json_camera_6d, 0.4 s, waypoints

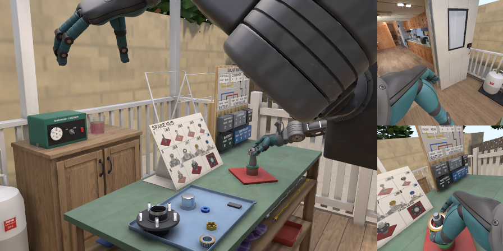R 309 121 1476, -74 66 14, 0 -20 98, 33, tips 16 13 124, 15 77 125, 6 45 63, -10 43 56. L -174 -131 578, -30 77 56, 85 -5 52, 96, tips 15 12 123, 21 -106 124, 4 -106 125, -13 -107 122. Base. Camera 1421, 2 -98 -21
{"right": {"position": [0.309, 0.121, 1.476], "rotation": [-0.669, -0.727, -0.152, 0.001, -0.205, 0.979], "gripper": 0.033, "thumb": [0.016, 0.013, 0.124], "index": [0.015, 0.077, 0.125], "middle": [0.006, 0.045, 0.063], "ring": [-0.010, 0.043, 0.056]}, "left": {"position": [-0.174, -0.131, 0.578], "rotation": [-0.431, -0.635, 0.641, 0.851, -0.051, 0.522], "gripper": 0.096, "thumb": [0.015, 0.012, 0.123], "index": [0.021, -0.106, 0.124], "middle": [0.004, -0.106, 0.125], "ring": [-0.013, -0.107, 0.122]}, "base": [0.000, 0.000, 0.000]}

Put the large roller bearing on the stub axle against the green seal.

{"right": {"position": [0.309, 0.160, 1.485], "rotation": [-0.670, -0.727, -0.151, 0.002, -0.205, 0.979], "gripper": 0.018, "thumb": [0.017, 0.031, 0.122], "index": [0.016, 0.059, 0.122], "middle": [0.006, 0.045, 0.063], "ring": [-0.010, 0.043, 0.056]}, "left": {"position": [-0.174, -0.131, 0.578], "rotation": [-0.431, -0.635, 0.640, 0.851, -0.052, 0.522], "gripper": 0.096, "thumb": [0.015, 0.012, 0.123], "index": [0.021, -0.106, 0.124], "middle": [0.004, -0.106, 0.125], "ring": [-0.013, -0.107, 0.122]}, "base": [0.000, 0.000, 0.000]}
